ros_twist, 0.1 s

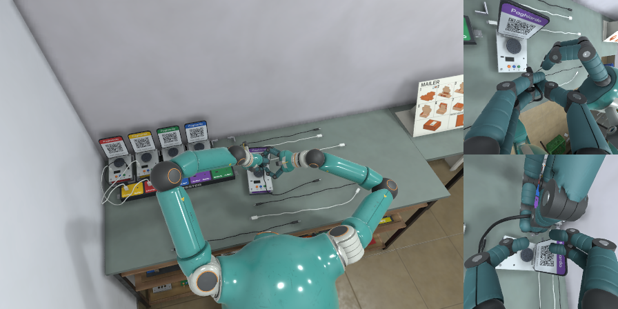R 494 -91 244, 45 70 -55, 77 1 64, 28, tips 0 -25 130, 12 20 130, -12 19 131. L 471 -77 264, 25 -54 -81, -16 -84 51, 0, tips 0 2 143, 12 -1 145, -12 2 144. Base. Camera -257 201 1388, 58 -12 -80, -21 -98 -1

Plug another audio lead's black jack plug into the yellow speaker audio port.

right_twist: {linear: {x: 0.000, y: 0.000, z: 0.000}, angular: {x: 0.00, y: 0.00, z: 0.00}}
right_gripper: {position: 0.025}
right_thumb: {thumb_x: 0.000, thumb_y: 0.000, thumb_z: 0.000}
right_index: {index_x: 0.000, index_y: 0.011, index_z: 0.001}
right_middle: {middle_x: 0.000, middle_y: 0.000, middle_z: 0.000}
left_twist: {linear: {x: 0.000, y: 0.000, z: 0.000}, angular: {x: 0.00, y: 0.00, z: 0.00}}
left_gripper: {position: 0.000}
left_thumb: {thumb_x: 0.000, thumb_y: 0.029, thumb_z: 0.020}
left_index: {index_x: 0.000, index_y: -0.020, index_z: 0.010}
left_middle: {middle_x: 0.000, middle_y: -0.030, middle_z: 0.010}
cmd_vel: {linear: {x: 0.000, y: 0.000}, angular: {z: 0.00}}
